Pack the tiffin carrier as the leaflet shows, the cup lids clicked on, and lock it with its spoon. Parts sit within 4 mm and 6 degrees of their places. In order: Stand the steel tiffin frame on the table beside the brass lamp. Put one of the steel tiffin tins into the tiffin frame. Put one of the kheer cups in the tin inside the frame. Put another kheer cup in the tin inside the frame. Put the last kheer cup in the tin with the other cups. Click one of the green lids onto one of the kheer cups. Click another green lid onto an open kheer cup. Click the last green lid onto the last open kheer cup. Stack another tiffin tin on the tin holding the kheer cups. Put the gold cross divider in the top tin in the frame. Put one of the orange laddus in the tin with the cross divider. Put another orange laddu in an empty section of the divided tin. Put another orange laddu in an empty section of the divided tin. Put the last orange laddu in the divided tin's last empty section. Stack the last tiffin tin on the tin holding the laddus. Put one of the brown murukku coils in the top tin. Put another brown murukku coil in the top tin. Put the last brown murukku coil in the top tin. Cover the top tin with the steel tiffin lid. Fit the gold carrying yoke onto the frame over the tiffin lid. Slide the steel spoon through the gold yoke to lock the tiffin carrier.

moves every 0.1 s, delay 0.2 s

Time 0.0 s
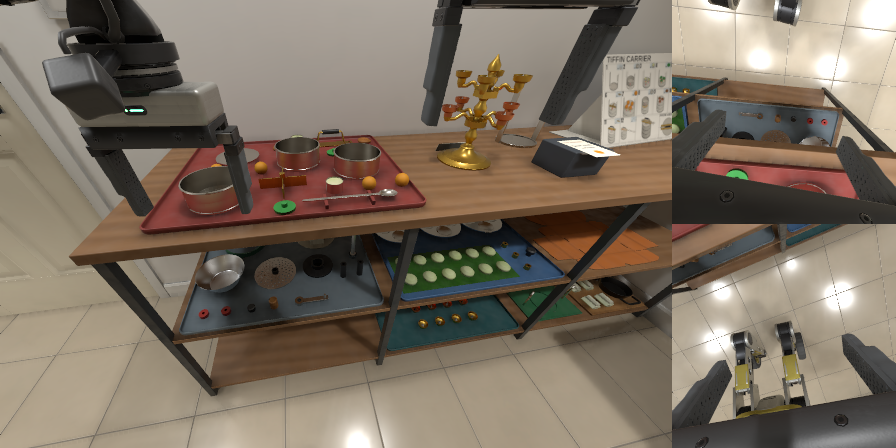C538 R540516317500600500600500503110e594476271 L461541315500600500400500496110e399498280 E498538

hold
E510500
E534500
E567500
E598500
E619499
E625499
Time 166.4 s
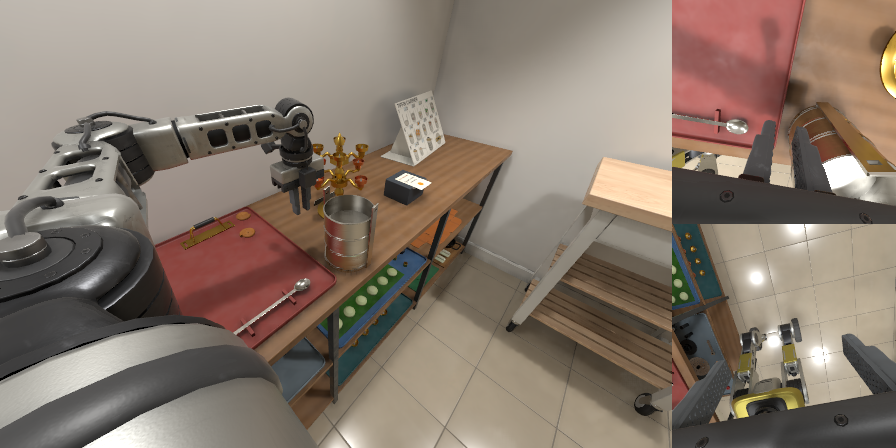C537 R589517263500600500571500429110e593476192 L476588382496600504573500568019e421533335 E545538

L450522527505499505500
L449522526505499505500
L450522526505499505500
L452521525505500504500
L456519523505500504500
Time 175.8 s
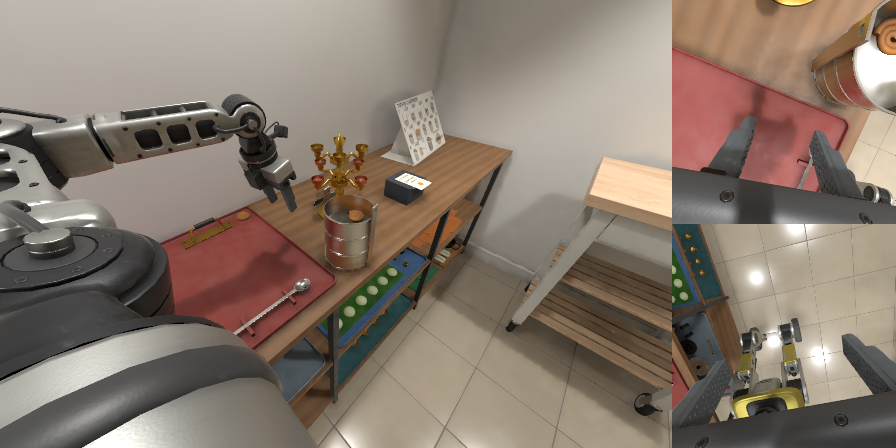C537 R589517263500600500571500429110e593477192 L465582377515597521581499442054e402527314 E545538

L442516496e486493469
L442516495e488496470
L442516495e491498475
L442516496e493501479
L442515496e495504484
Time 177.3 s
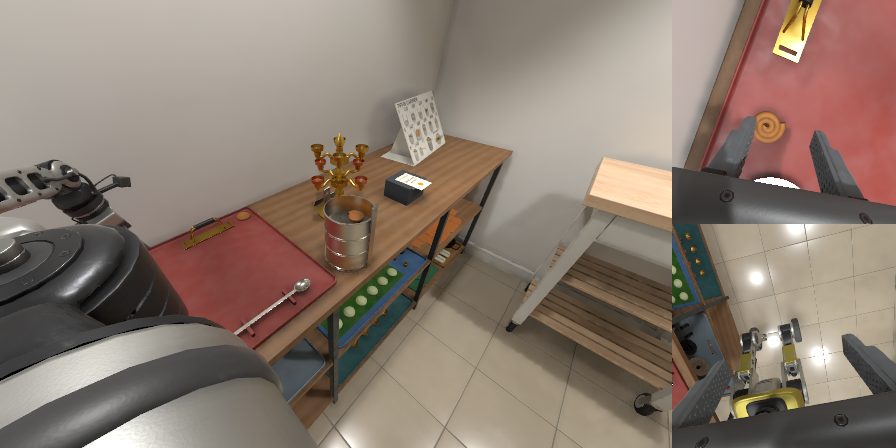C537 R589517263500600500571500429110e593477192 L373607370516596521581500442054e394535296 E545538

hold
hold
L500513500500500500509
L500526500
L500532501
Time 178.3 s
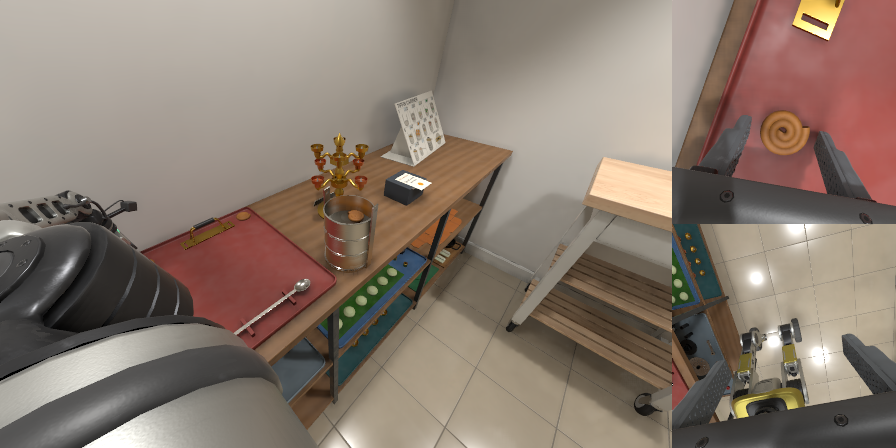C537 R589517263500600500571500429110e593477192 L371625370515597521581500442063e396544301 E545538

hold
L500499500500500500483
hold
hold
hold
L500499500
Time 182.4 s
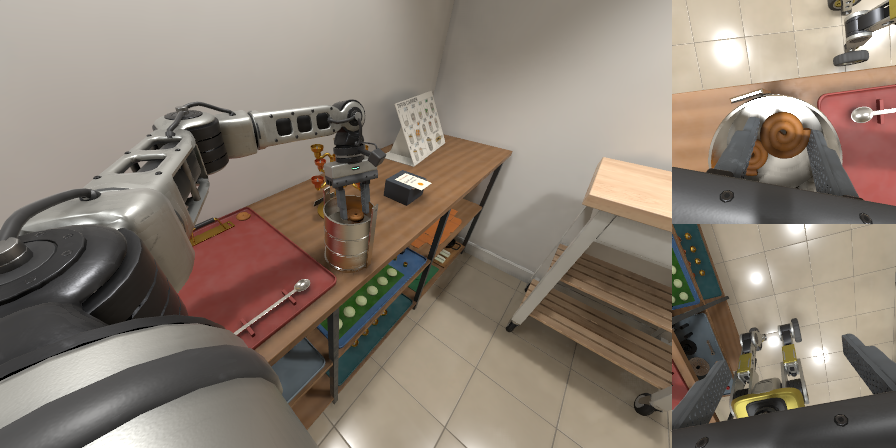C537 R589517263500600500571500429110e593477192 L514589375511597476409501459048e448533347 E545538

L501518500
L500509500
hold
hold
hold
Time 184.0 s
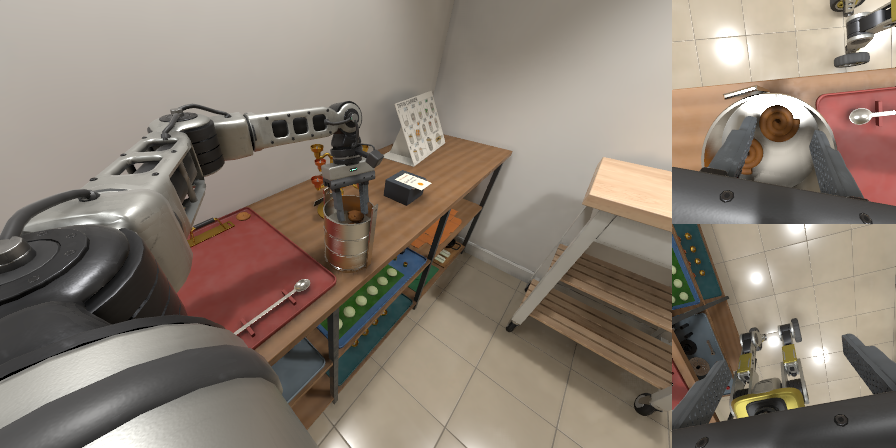C537 R589517263500600500571500429110e593477192 L510584374513597478413501450054e443532346 E545538

L445504510499460499500
L444511516499459499500
L445514521499459499500
L446516524499460498500
L446517525500461498500e475501477
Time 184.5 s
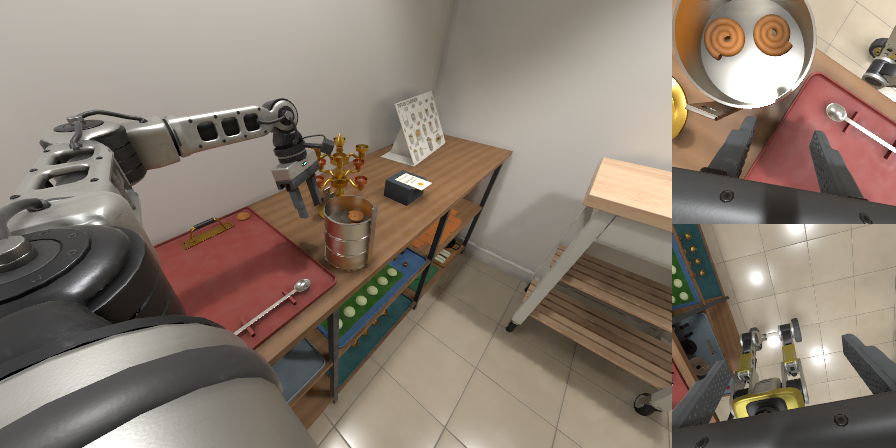C537 R589517263500600500571500429110e593477192 L482586381527596493471501404054e418532332 E545538

L446517525500461498500e479502479
Re499501500 L445516525500460498500e483502481
L444516525501460498500e486500485
L444516525502461498500e490499489
L444517524502461498500e493499492
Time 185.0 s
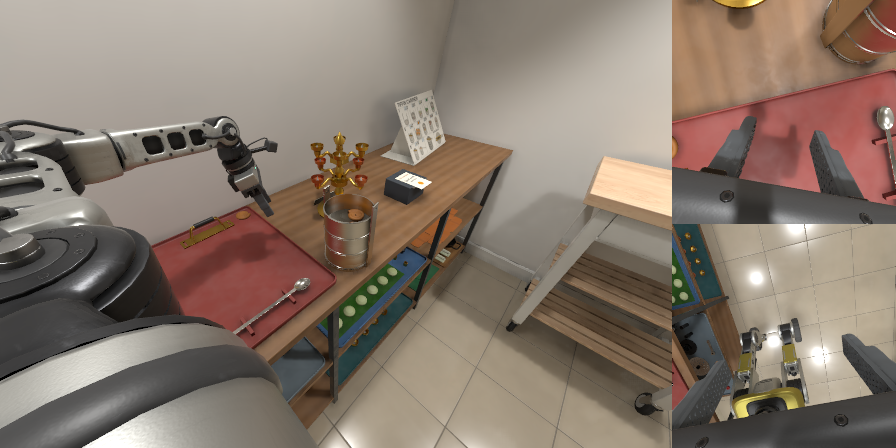C537 R589516263500600500571500429110e593476192 L448595396527595517552500415054e407532322 E545538

L443517524502460499500e496500496
L443516524502461499500e501500502
L445515523502463499500e505500507
L454513519502468500500e507501510
L466510514502476500500e508502509
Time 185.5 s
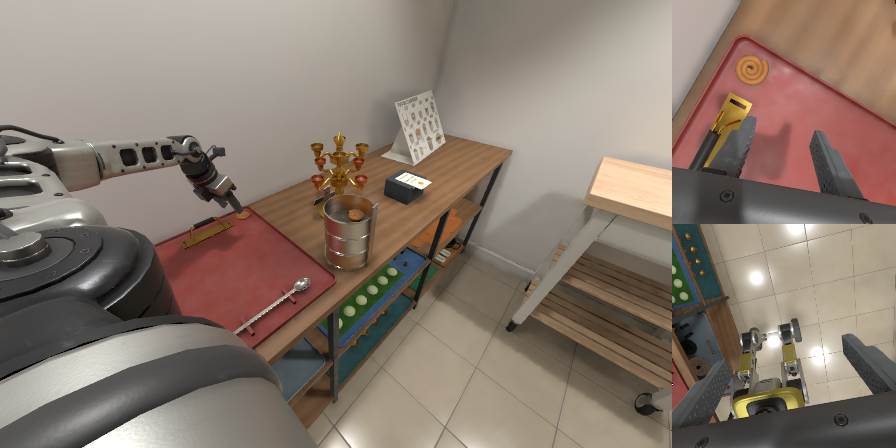C537 R589516263500600500571500429110e593476192 L420603408512593534594500466054e406532321 E545538

L480506509501486501500e506501506
L492502504501494501500e504501503
Le501500500
L501500500
hold
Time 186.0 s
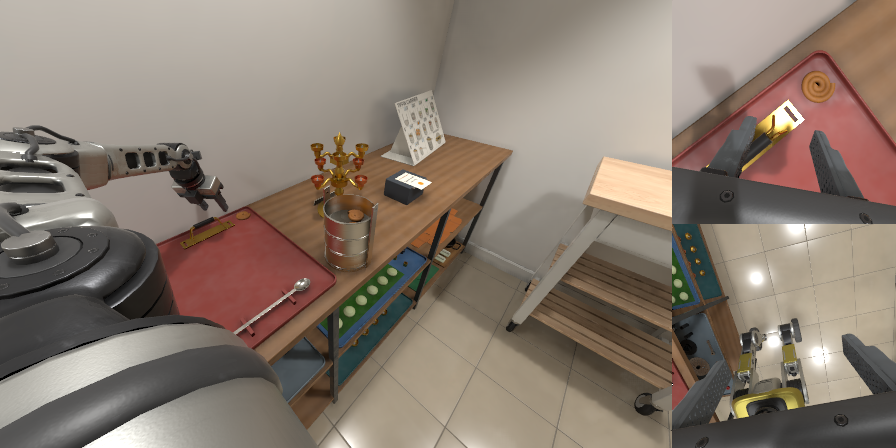C537 R589517263500600500571500429110e593476192 L409607412503593538600501490054e409532323 E545538

B504500500
B517500500
B532500500
B541500500
B540500500
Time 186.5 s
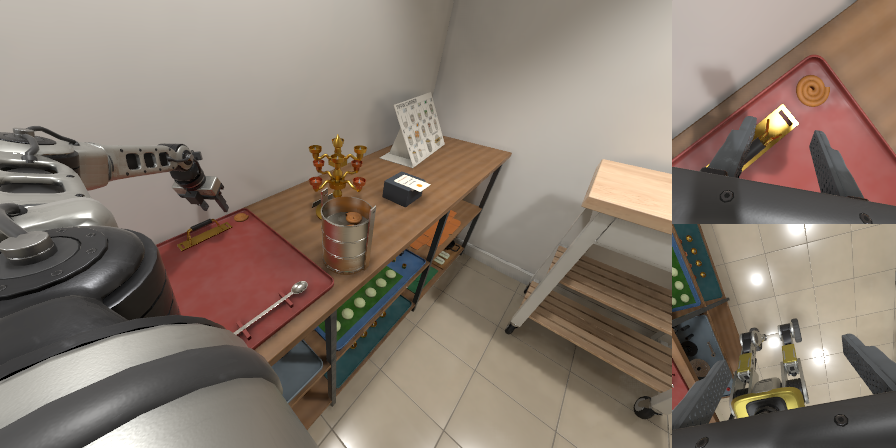C537 R589517262500600500571500429110e593476192 L410606413503592538599501490054e409532324 E545538

B529500500
B513500500
hold
hold
hold
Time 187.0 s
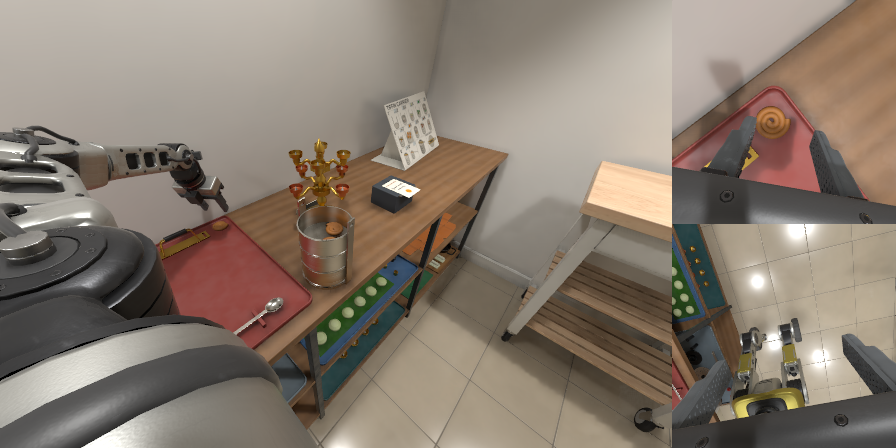C537 R589517263500600500571500429110e593476192 L410607412503593538599501490054e409532323 E545538

hold
hold
hold
L496504504500500499503
L492509508
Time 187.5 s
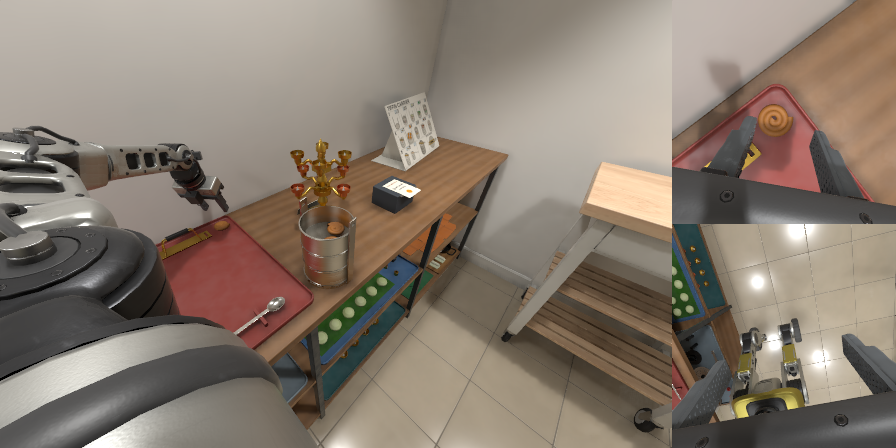C537 R589517263500600500571500429110e593476192 L410607412503593538599501490054e409532323 E545538

L494519506
L498527502
L500525500
L500518500
L499509500
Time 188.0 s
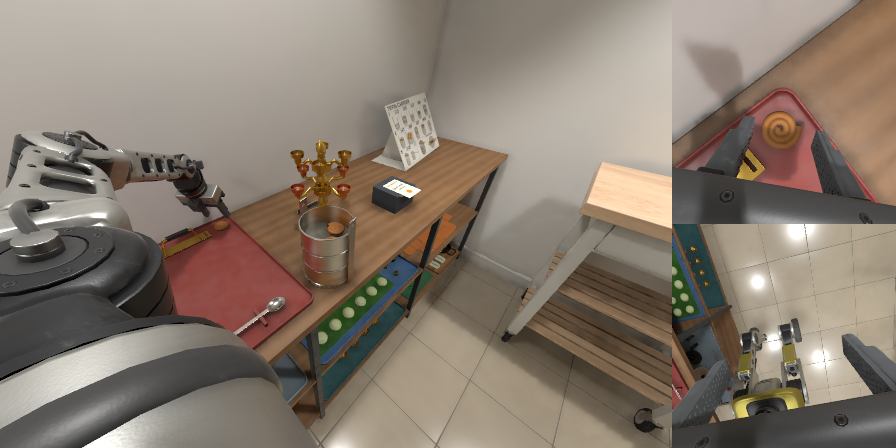C537 R589517263500600500571500429110e593476192 L408617415504593538599500490057e415535330 E545538

hold
hold
hold
L500507500
L500513500499500500500
L500513500
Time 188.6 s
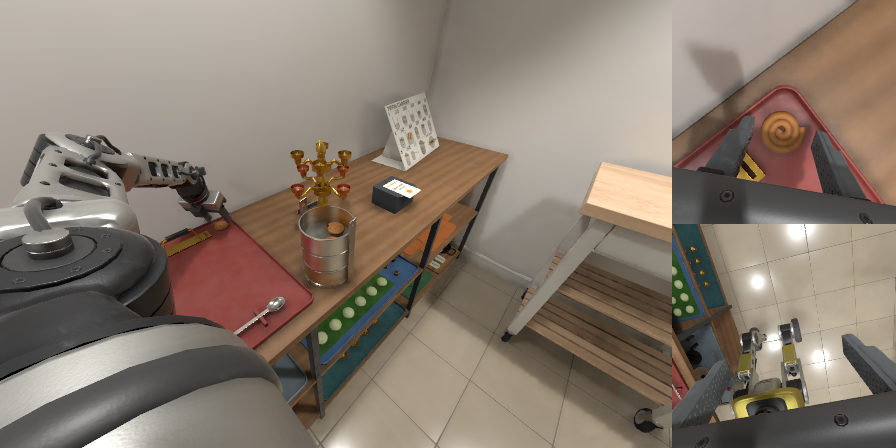C537 R589517263500600500571500429110e593476192 L407620415504593538599500490057e417536331 E545538

L500509500
hold
L500501500
hold
hold
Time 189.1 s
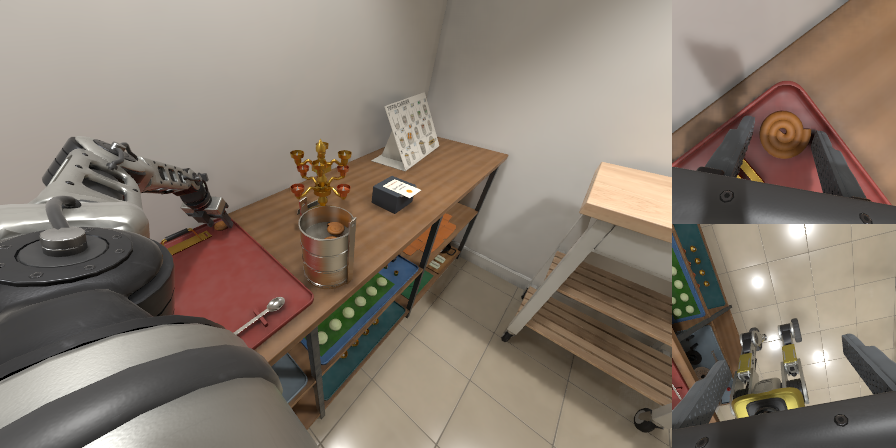C537 R589517263500600500571500429110e593476192 L407625415504593537599500490057e419538333 E545538

hold
hold
hold
L501500499
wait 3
L499500500500499500489
hold
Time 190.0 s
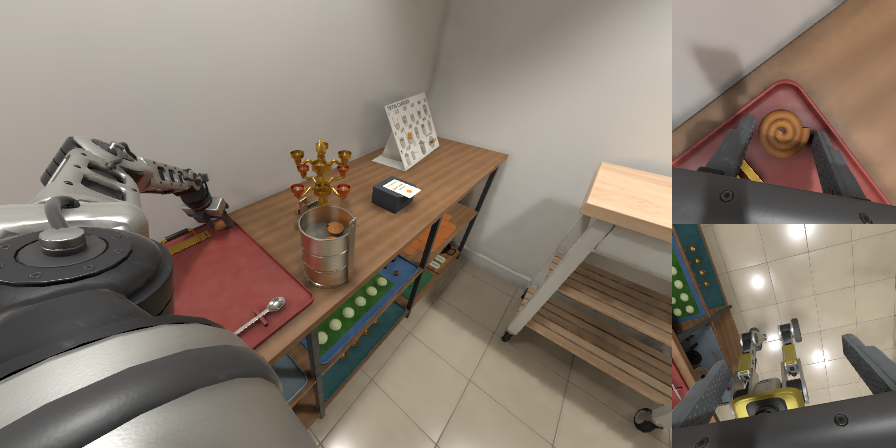C537 R589517263500600500571500429110e593476192 L408625414504593537599500490057e419538333 E545538

L500500500
hold
L501495500
L501486499
L506482494500497500500
L514482488500491500500
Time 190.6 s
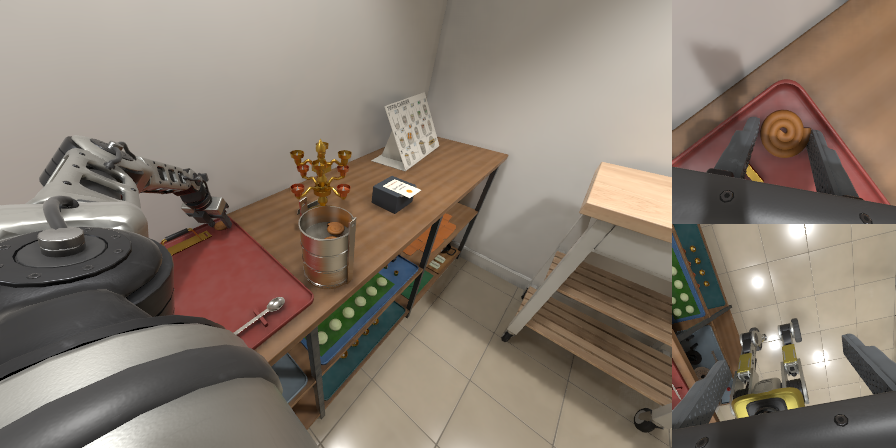C537 R589517263500600500571500429110e593476192 L408623414503593537600500491048e417536331 E545538

L521482484500487500500
L526482480500484500500
L530482476500481500500
L535481472500478500500
L539479469500476500500
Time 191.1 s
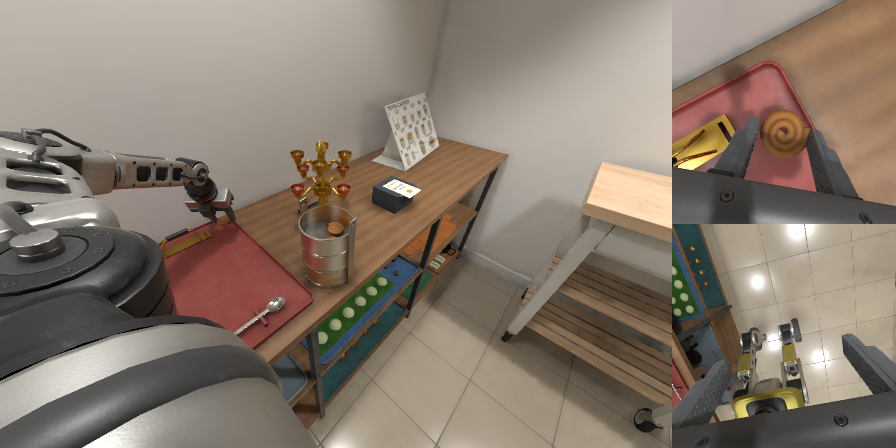C537 R589517263500600500571500429110e593476192 L418613406495593537599500512048e406531321 E545538

L540479467500474500500
L541479466499473500500
L542479465499474500500
L543479464499474500500
L543479464499474500500
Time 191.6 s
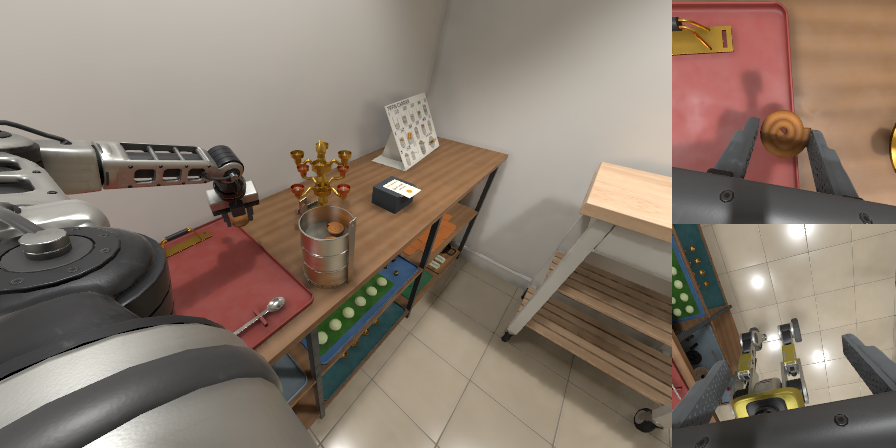C537 R589517263500600500571500429110e593476192 L440601388479593532583500556048e406529320 E545538

L543479464499474500500
L544479464499474500500
L544479464498474500500
L543480468498475500500
Re500500500 L543483475499477500500e537501527
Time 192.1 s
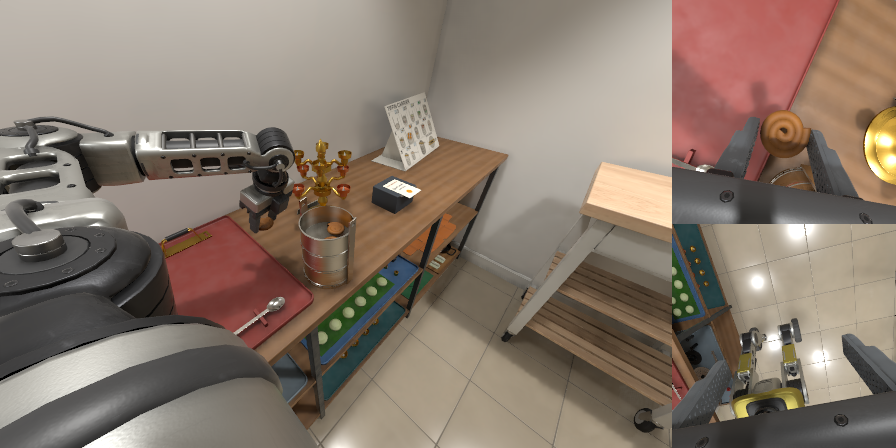C537 R589517263500600500571500429110e593476192 L463588369467592519546499589048e417532332 E545538

L541488490499482500500e539498525
L538493509499488500500
L531499520498494500500
L522501521499498500500
L512502515
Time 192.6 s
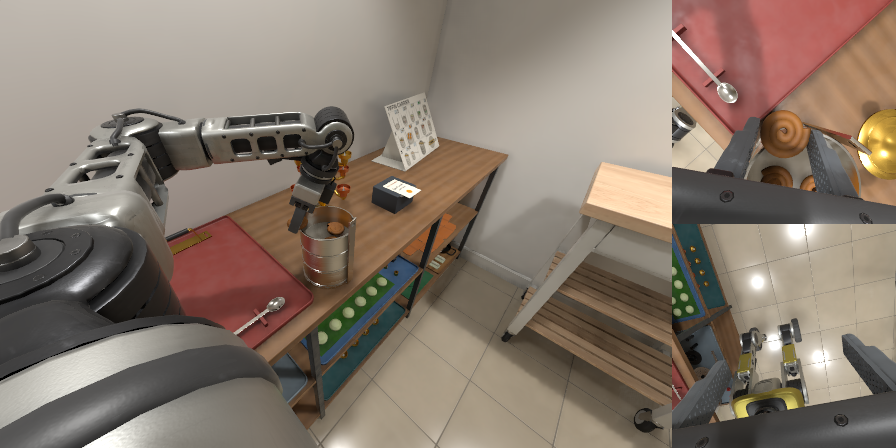C537 R589517263500600500571500429110e593476192 L485581364463593506515499599048e437533344 E545538

L505502507
L501501502
hold
hold
L499508499
L499518499500501499500
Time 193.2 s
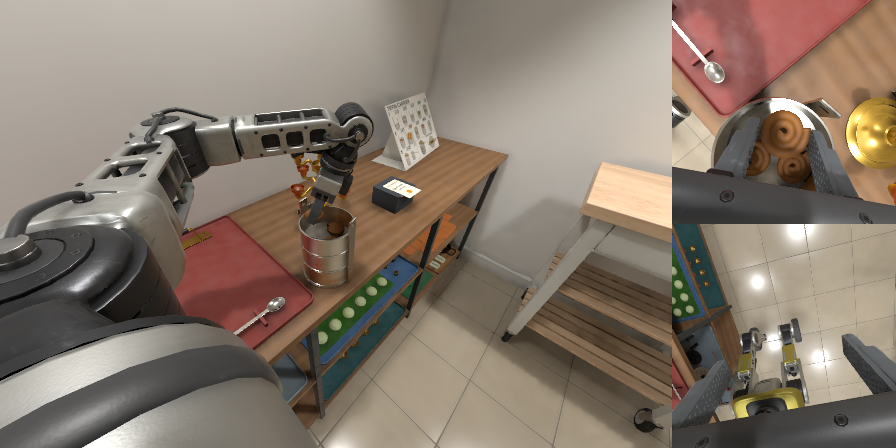C537 R589517263500600500571500429110e593476192 L489582369463593505514500599048e441533345 E545538

L499526499
L500529500
L500525500
L500517500
L500508500
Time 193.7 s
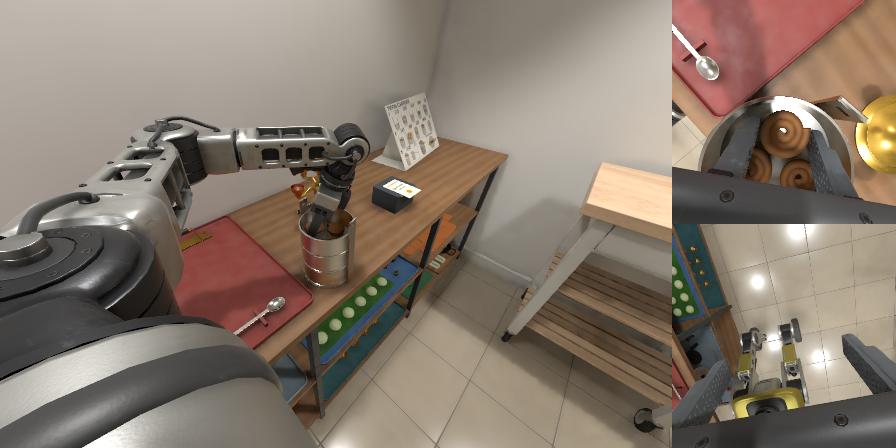C537 R589517263500600500571500429110e593476192 L489593369463593506515500599048e441537345 E545538

hold
L500500500
hold
L500500500500500500506
hold
hold
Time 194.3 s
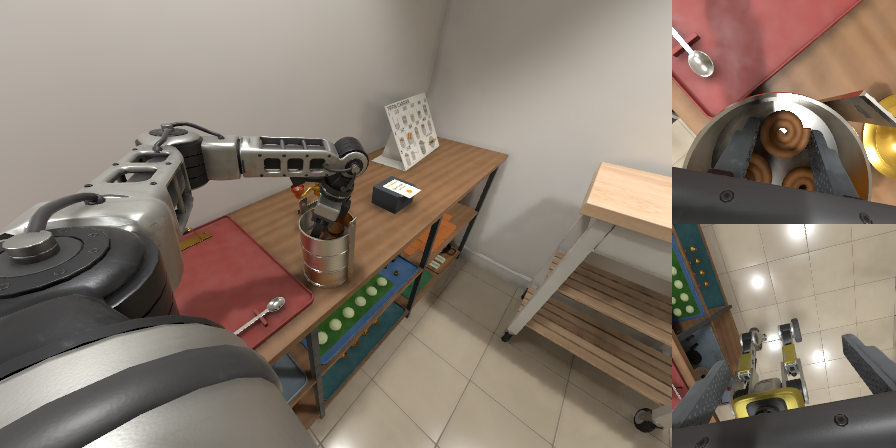C537 R589517263500600500571500429110e593476192 L489596369463593506515500599053e441537345 E545538

hold
L500498500
L500486500
L500472499
L498466496
L493468493
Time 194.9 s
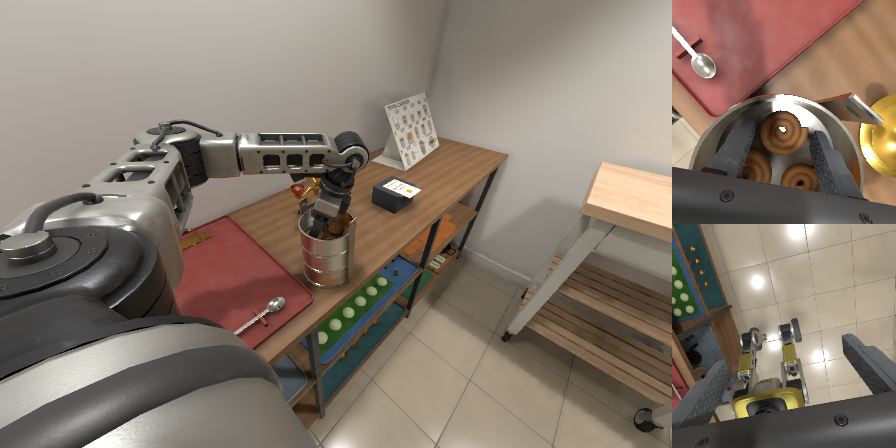C537 R589517263500600500571500429110e593476192 L489590369463593506515500599054e440536345 E545538

L483480485499498500500
L472492479499495500500
L457502478500491501500
L446508480500487501500
L441511481499485500500
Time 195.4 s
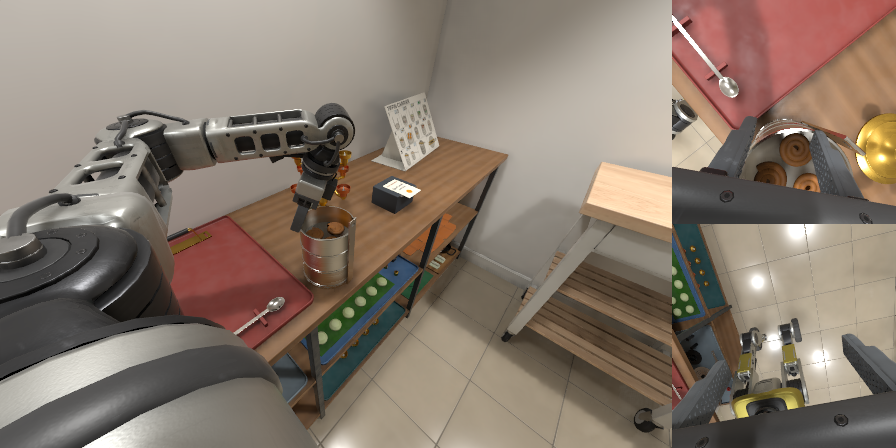C537 R589517263500600500571500429110e593476192 L476581361463593503507500600054e427533339 E545538

L440512482499485500500
L440511483500484500500e458495457
L440511484500484500500e464496454
L441511484500485500500e469496453
L440511483499485501500
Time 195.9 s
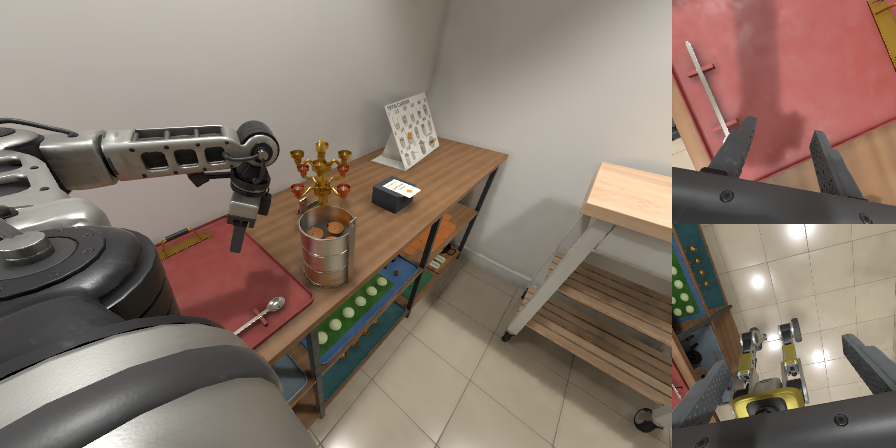C537 R589517263500600500571500429110e593476192 L443587351464593492478500597054e403530316 E545538

L441512483500484501500
L441512483500484500500
L440511484500485500500e489495460
L440511484500485501500e492500465
L441511483500485501500
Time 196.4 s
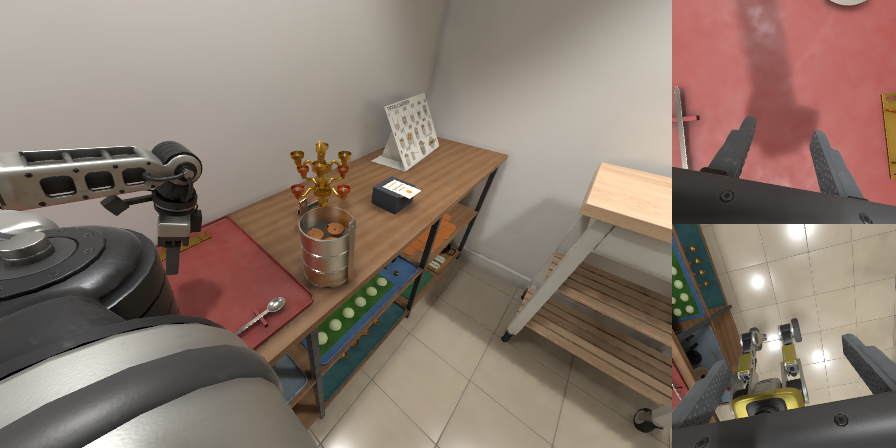C537 R589517263500600500571500429110e593476192 L410594342468593481450501587054e392526291 E545538

L441511484500485500500
L441511484500484500500e498502482
L442511484500484501500e499505488
L442511484500485501500e499507495
L441510484500485501500e499509500
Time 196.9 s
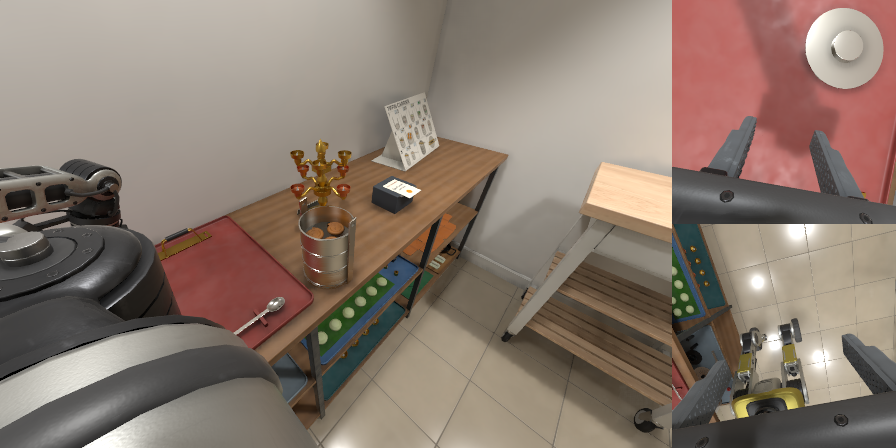C537 R589516263500600500571500429110e593476192 L377600333475593472426501568054e391527279 E545538

L443511485500485500500e500510507
L447511486500486500500e500512513
L459508490501490501500e501512513
L472505494500493501500
L486502498500496501500
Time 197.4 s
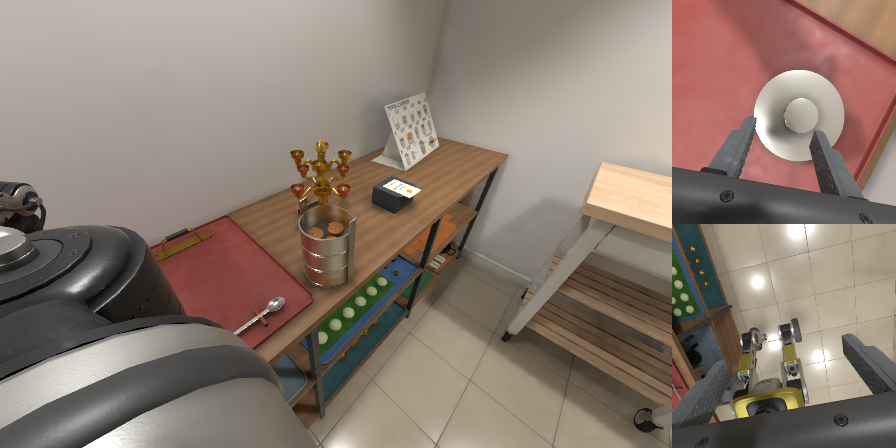C537 R589517263500600500571500429110e593476192 L348606324483593466411501546054e391533283 E545538

hold
hold
hold
hold
L500500500
L500506500500500500508
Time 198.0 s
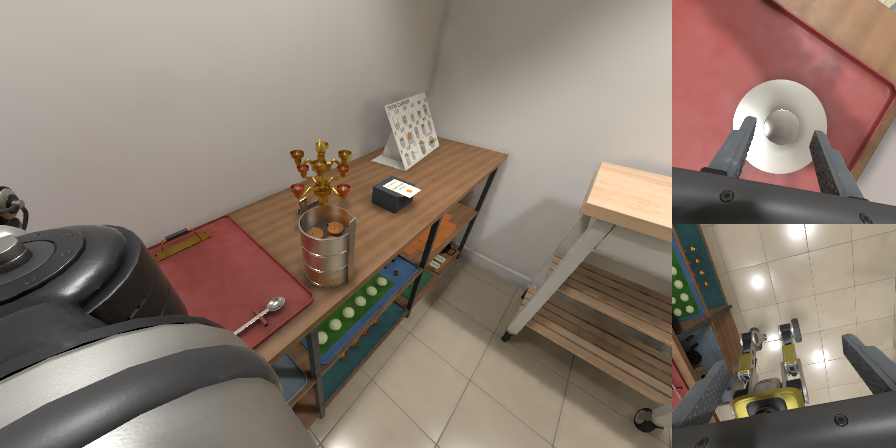C537 R589517263500600500571500429110e593476192 L344606324484593466410500543054e391534285 E545538

L499518501
L499527501
L500531501501501500500
L500527501
L500519501
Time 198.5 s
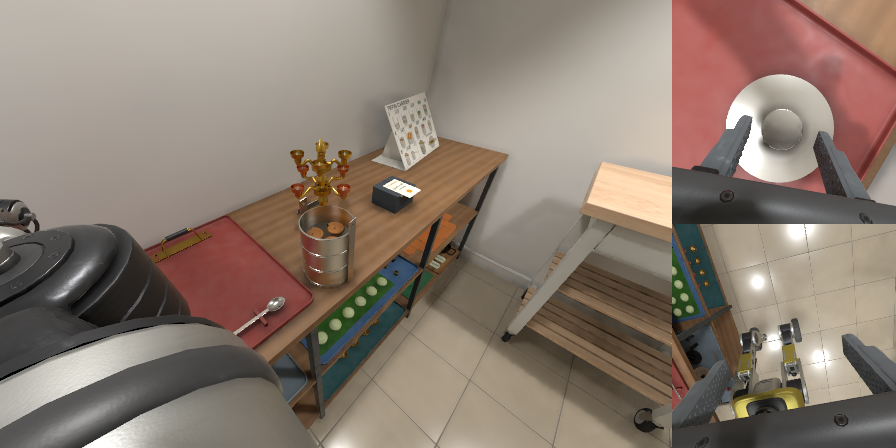C537 R589517263500600500571500429110e593476192 L344617324484593466410500543062e392539288 E545538

L500510501
L500504500
hold
hold
L500500500500500500478
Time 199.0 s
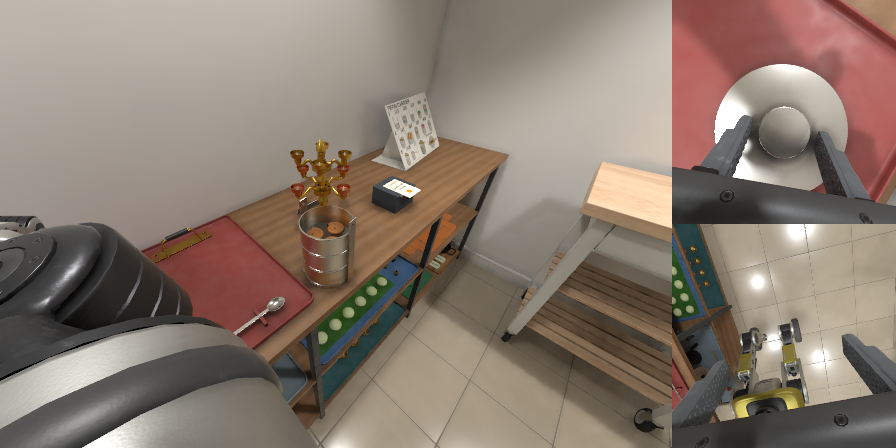C537 R589517263500600500571500429110e593476192 L344623324484593466410500544062e393543290 E545538

hold
hold
hold
L500498500
L501490500
L504482501500502500500e497490490
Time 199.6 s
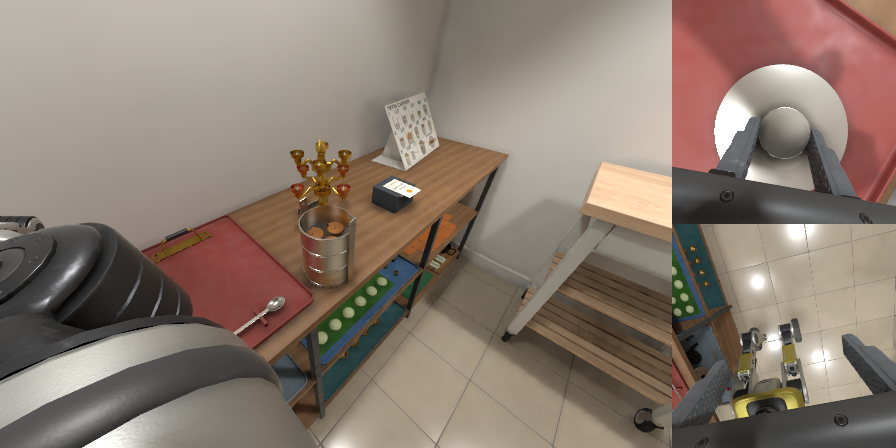C537 R589517263500600500571500429110e593476192 L344622324484593466410500544046e393543289 E545538

L517480504500509500500
L532481507500516500500
L545481511499522500500
L554481513499525499500e499480481
L557482514500527499500e500484486
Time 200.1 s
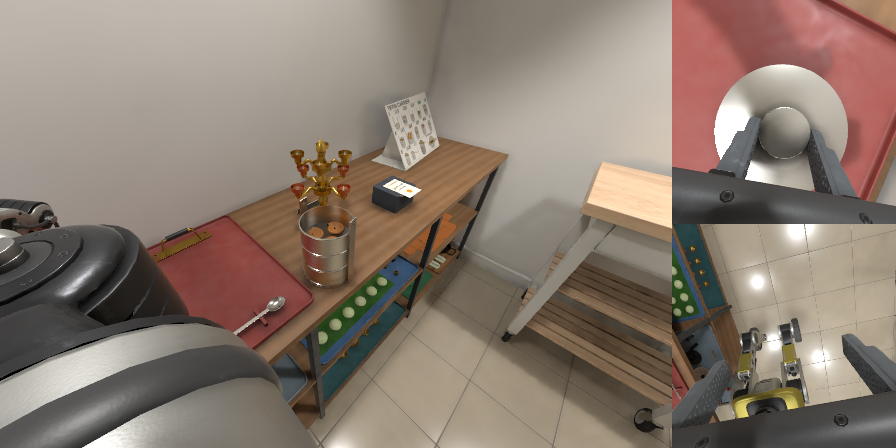C537 R589517263500600500571500429110e593476192 L357612327476593471422499563046e391532280 E545538

Re500500500 L557482514500528499500e500486493
L558482514499528499500e501487500
L558483515500527499500e501490506
L559483515500527500500e501495510
L559482516500528500500e501496515
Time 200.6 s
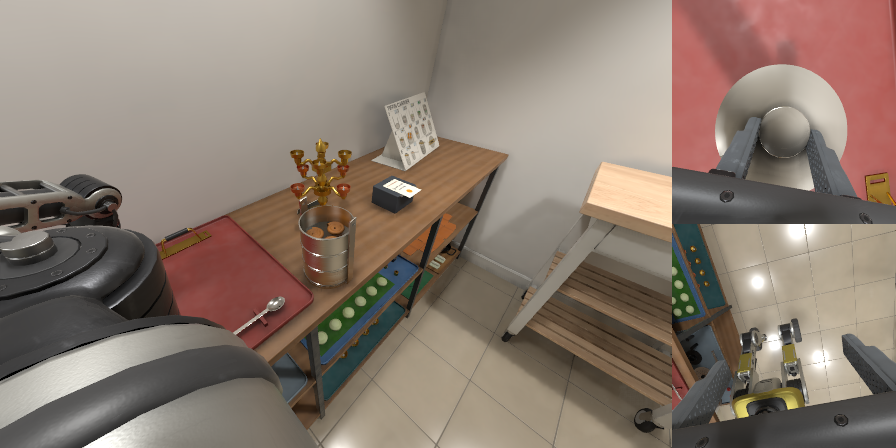C537 R589516263500600500571500429110e593476192 L388602335465593487464500593046e391524277 E545538

L558483515499528500500e502499521
L558483515499528499500
L559482515500527499500
L559482515500527500500
L559483514500527500500e510508540
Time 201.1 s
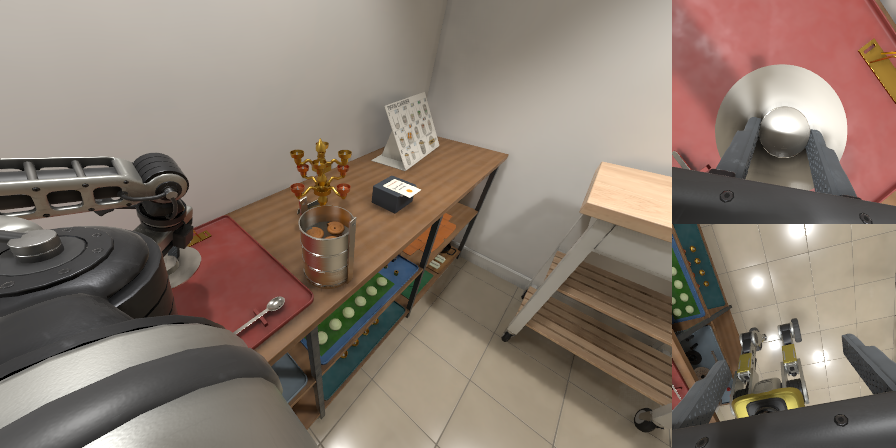C537 R589516263500600500571500429110e593476192 L421592343463593506517500599046e392523289 E545538

L559483515500528500500e514511543
L559482515500528499500e520510545
L560482514500527499500
L561484513500525500500
L561486513500522500500
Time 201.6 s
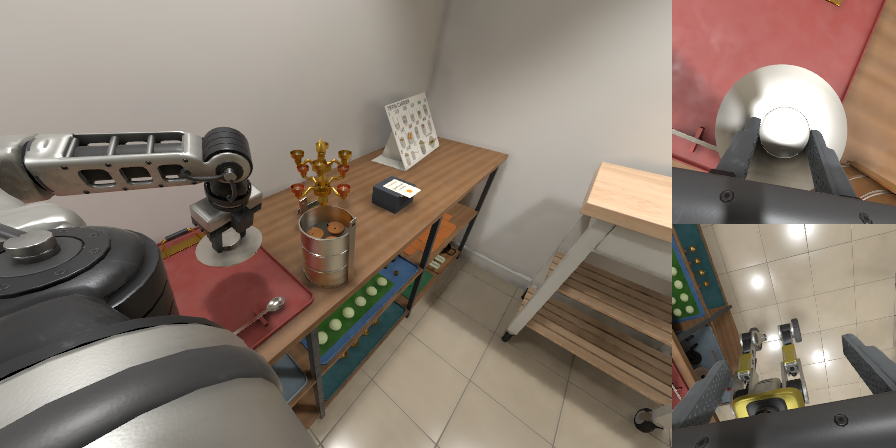C537 R589516262500600500571500429110e593476192 L454581351471593524564500576046e402528314 E545538

L560492511500516500500
L556497508500510499500
L544500505500505499500e538505530
L530501503e528501519
L515501501
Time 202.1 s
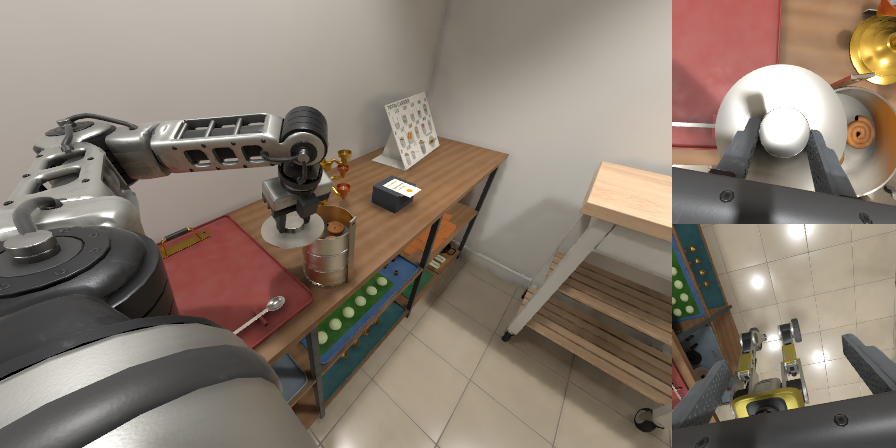C537 R589516263500600500571500429110e593476192 L484578356479593530582501557046e424533337 E545538

hold
L500500500
hold
L501500501
L506500509
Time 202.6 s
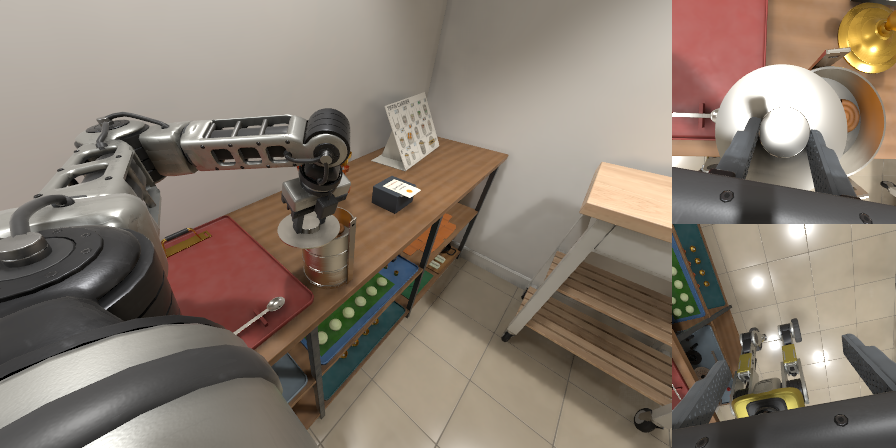C537 R589517263500600500571500429110e593476192 L488578356479593531582500557046e428533339 E545538

L513499517
L517500522501500501500
L517501523
L513504518
L508507511
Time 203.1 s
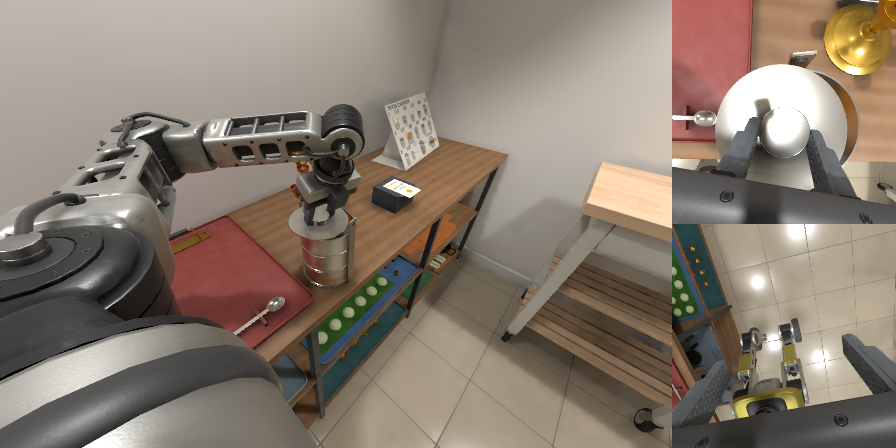C537 R589517263500600500571500429110e593476192 L495579365478593531582501557046e435534343 E545538

L503510505
L501510501
L500507500
hold
hold
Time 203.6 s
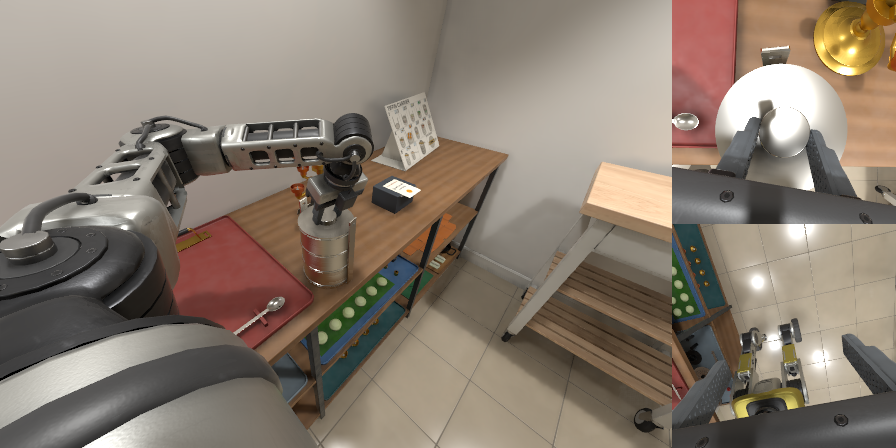C537 R589517263500600500571500429110e593476192 L497583368478592531582500557046e437536344 E545538

L499501500499500500512
hold
hold
hold
L500499500
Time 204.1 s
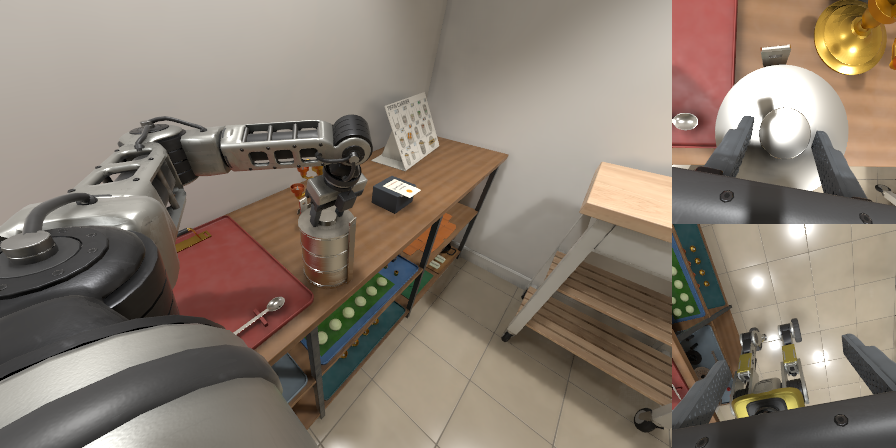C537 R589517263500600500571500429110e593476192 L497583368479593531582500557058e437536344 E545538

L499492500500501500500
L496484500500504500500
L484484499501513500500
L470490499500522500500
L456497501499528500500
L448503503498530500500
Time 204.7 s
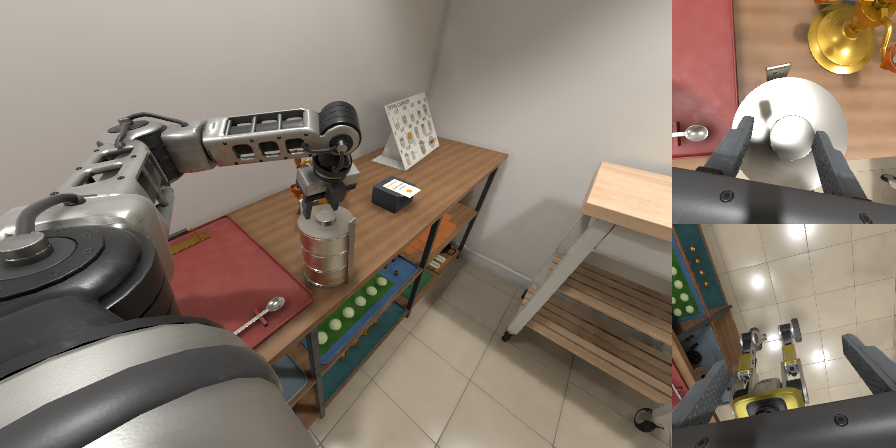C537 R589517263500600500571500429110e593476192 L490577368485593535592500540058e427533339 E545538

L445510507498525501500
L445515510498520502500
L446517512497517502500e470495458
L446518513497516503500
L445518513497516503500
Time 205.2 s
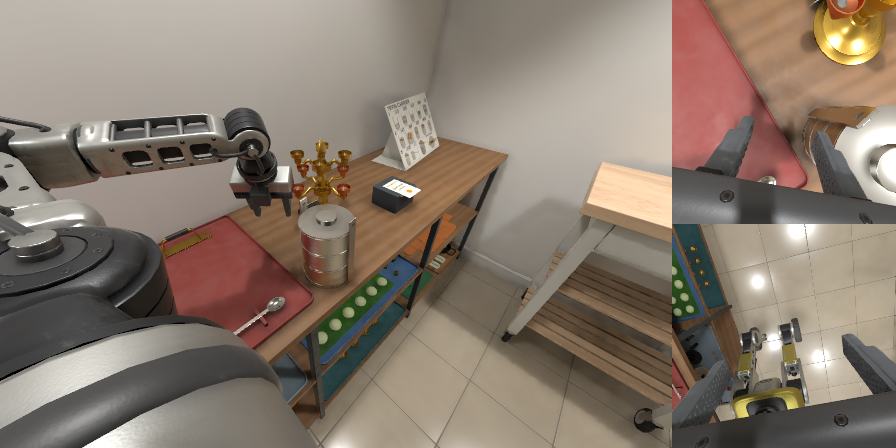C537 R589517263500600500571500429110e593476192 L460583372499594534600503496058e401528313 E545538

L445518513497516503500
L445518513498516503500
L445518513498516503500e495501488
L445518513498516504500e497504493
L446518513499516504500e499506499
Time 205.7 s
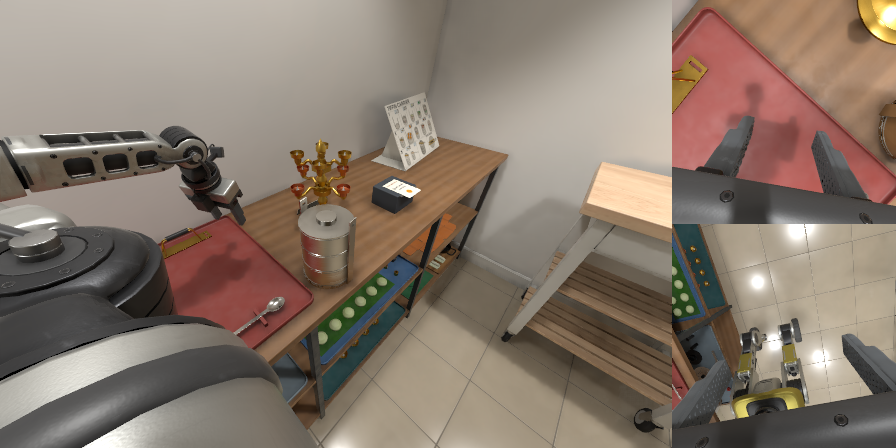C537 R589517263500600500571500429110e593476192 L430594380504596529594506467058e395526301 E545538

L446518513499516504500
L446517514499516504500
L447517513499515504500
L451516512499514504500
L462512509500511503500
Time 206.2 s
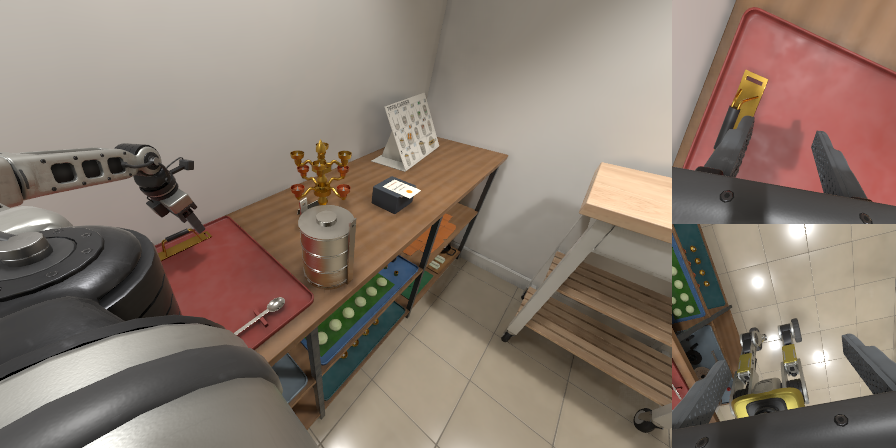C537 R589517263500600500571500429110e593476192 L400604387505597525580511441058e397530304 E545538

L474508507500508502500e506509511
L487504504500504502500e504507506
hold
hold
hold
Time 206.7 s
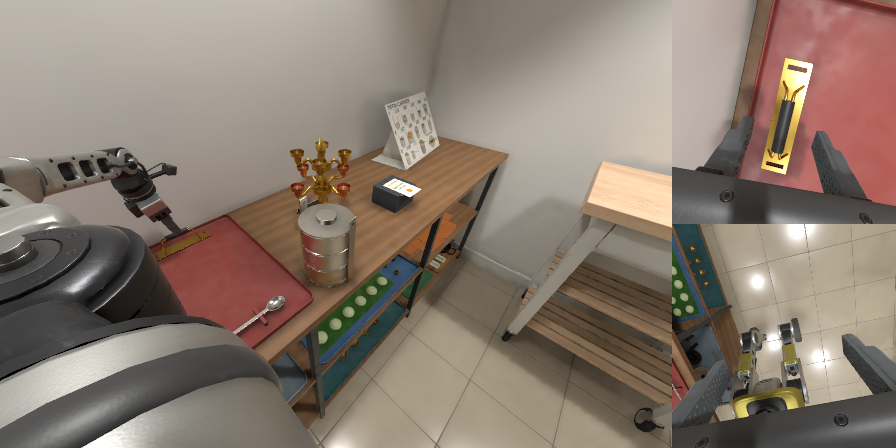C537 R589516263500600500571500429110e593476192 L388607390505597524571513431058e399533310 E545538

L499512501501500500474
L497522503
L498522503
L500516501
L500508500
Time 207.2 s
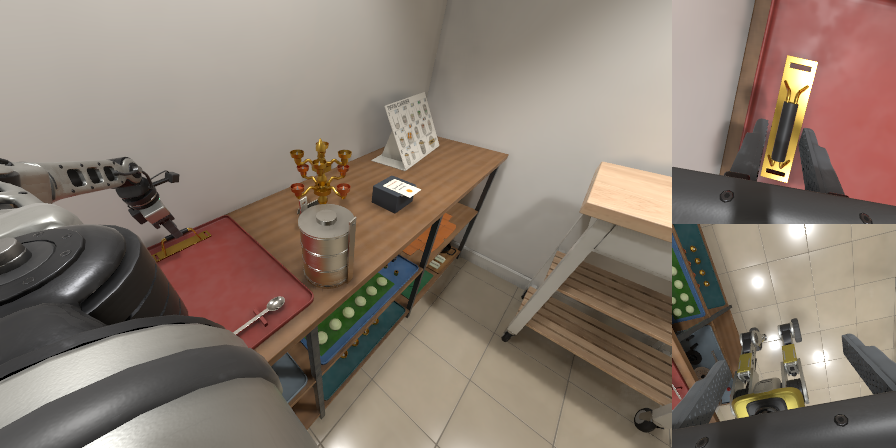C537 R589516263500600500571500429110e593476192 L387614391505597524571514431032e401535312 E545538

hold
hold
hold
L500500500500500500476
hold
hold
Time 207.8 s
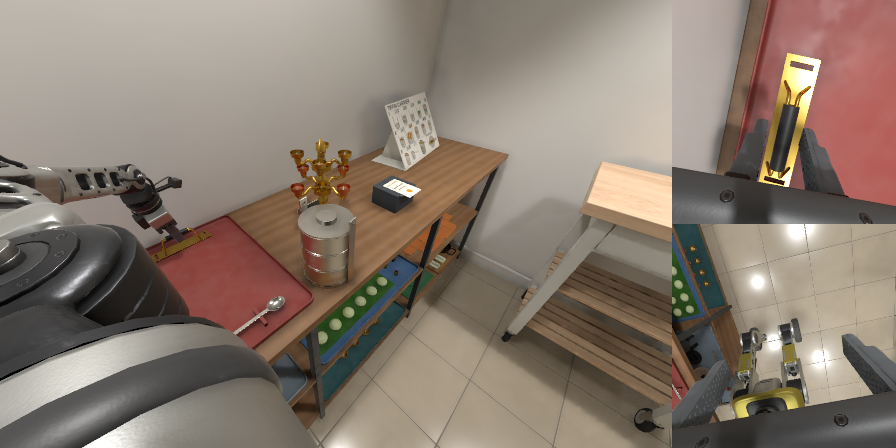C537 R589516263500600500571500429110e593476192 L387616391505597525571514431027e401535313 E545538

hold
L501495500
L502486499500501500500
L510479496500505500500
L523475492500511500500
